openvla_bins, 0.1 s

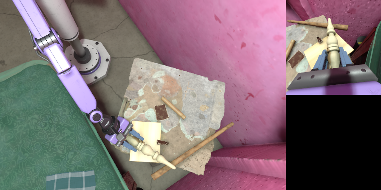R -25 188 874, 64 56 52, -53 82 -22, 39. Camera 1639, 1 -26 -97

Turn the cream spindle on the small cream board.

128 128 128 128 128 128 145
